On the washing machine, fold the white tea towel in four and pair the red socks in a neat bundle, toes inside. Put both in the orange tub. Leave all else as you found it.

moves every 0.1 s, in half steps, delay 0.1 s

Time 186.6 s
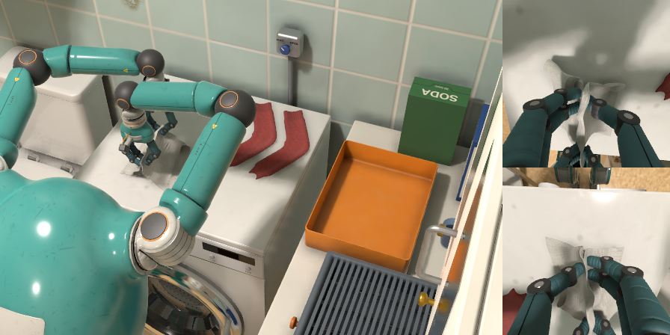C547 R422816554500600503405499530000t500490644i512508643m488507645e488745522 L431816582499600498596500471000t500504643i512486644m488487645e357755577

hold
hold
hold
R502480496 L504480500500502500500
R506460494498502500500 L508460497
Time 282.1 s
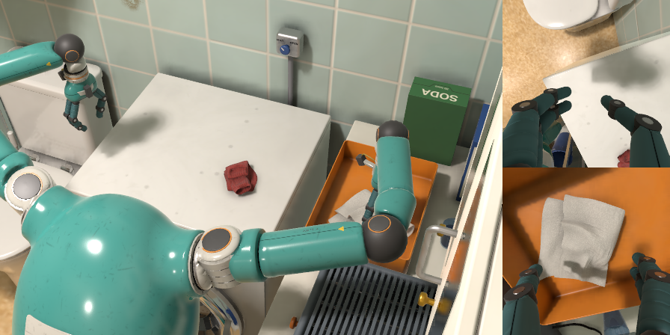C547 R576816510500600498562501579126t500425646i512575646m488574646e560756438 L385798574500600501569499573043t500530646i512470646m488471647e319748540

R496506498502510498500
R496506498504510498500
R496506498504510498500
R496508498502510500500
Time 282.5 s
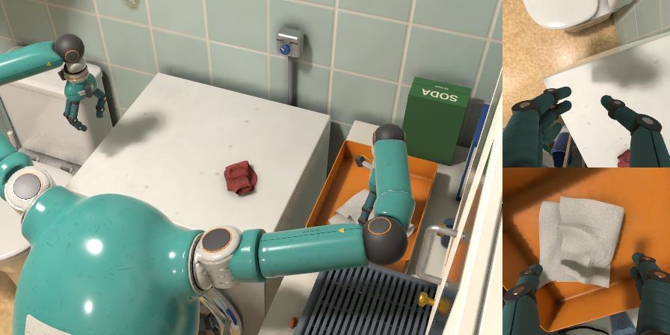C547 R575817510502600500568499574126t500425646i512575646m488574646e560756437 L385798574500600500569499573043t500530646i512470646m488471647e319748540

R496508498502510500500
R496506498504510498500
R496506496504510498500
R496506496502510498500
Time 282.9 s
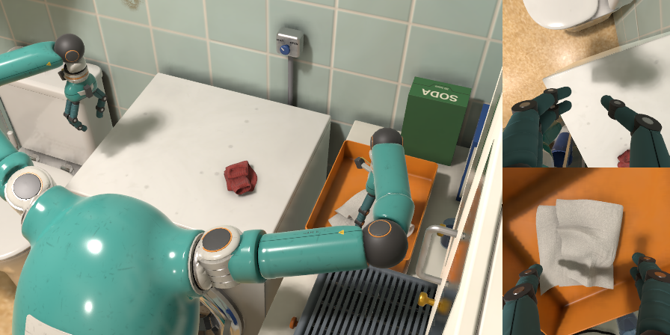C547 R574819510503600502573496568126t500425646i512575646m488574646e560756435 L385798574500600500569499573043t500530646i512470646m488471647e319748540

R496508498502510498500
R496508500502510498500
R496506498502508498500
R496506498502508498500
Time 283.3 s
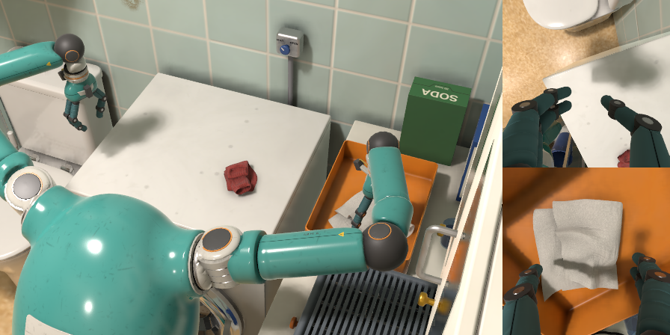C547 R573821509505600504578494562126t500425646i512575646m488574646e560756433 L385798574500600500569499573043t500530646i512470646m488471647e319748540

R498504498502506500500
hold
hold
R504516502500500498500
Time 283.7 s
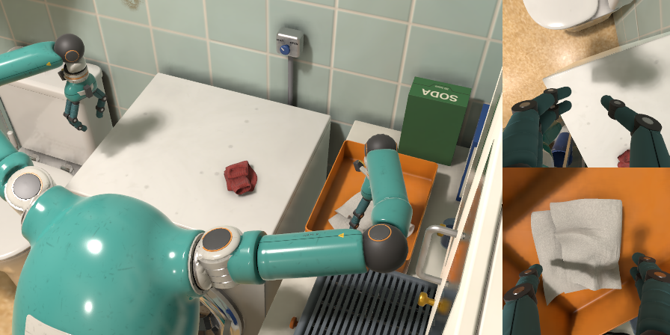C547 R573821509506600504580493559126t500425646i512575646m488574646e560756433 L385798574500600501569499573043t500530646i512470646m488471647e319748540

R506530504
R504534504
R502528502
R500514500
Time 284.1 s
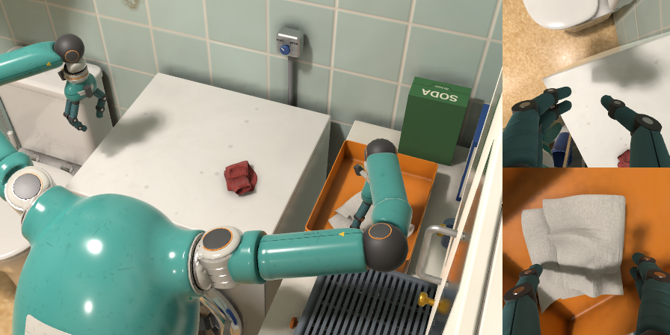C547 R573826510506600504580492559126t500425646i512575646m488574646e560757434 L385798574500600501569499573043t500530646i512470646m488471647e319748540

hold
R500500500
hold
Rt500504500i500495500m500495500
R498502500t500512500i500487500m500487500
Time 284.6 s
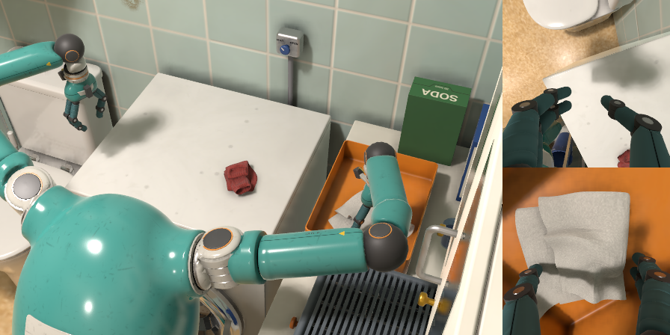C547 R573828510506600504580492559126t500426646i512573647m488572647e560757434 L385798574500600501569499573043t500530646i512470646m488471647e319748540

R496504500i500488500m500488500
R496502502t500509500i500489500m500488500
Rt500507500i500488500m500488500
R498500502t500506500i500488500m500489500
